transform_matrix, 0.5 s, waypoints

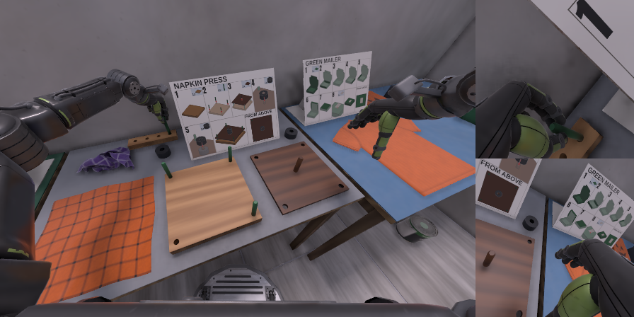R 419 -334 227, 0 1 -100, 100 -1 0, 96, tips 15 -12 123, 21 106 124, 4 106 125, -13 107 122, -28 104 102. L 686 320 108, 1 -1 -100, -100 0 -1, 9, tips 15 -34 125, 24 -57 125, 7 -58 125, -10 -40 66, -21 -40 59. Base. Head 0 48. Camera 100 -3 502, 67 0 -74, 0 -100 0
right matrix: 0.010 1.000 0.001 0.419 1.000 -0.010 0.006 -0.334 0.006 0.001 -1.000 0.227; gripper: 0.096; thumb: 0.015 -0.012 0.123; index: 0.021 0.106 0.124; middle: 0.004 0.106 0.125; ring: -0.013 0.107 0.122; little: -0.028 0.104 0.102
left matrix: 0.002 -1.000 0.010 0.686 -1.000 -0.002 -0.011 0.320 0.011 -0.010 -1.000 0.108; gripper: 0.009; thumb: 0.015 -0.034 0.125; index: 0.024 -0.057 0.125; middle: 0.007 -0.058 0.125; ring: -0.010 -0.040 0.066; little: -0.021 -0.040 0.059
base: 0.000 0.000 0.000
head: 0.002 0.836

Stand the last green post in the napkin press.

right matrix: 0.010 1.000 0.000 0.419 1.000 -0.010 0.005 -0.334 0.005 0.000 -1.000 0.228
left matrix: 0.001 -1.000 0.009 0.615 -1.000 -0.001 -0.011 0.277 0.011 -0.009 -1.000 0.167; gripper: 0.000; thumb: 0.016 -0.045 0.121; index: 0.022 -0.050 0.123; middle: 0.006 -0.052 0.122; ring: -0.010 -0.040 0.061; little: -0.020 -0.041 0.055
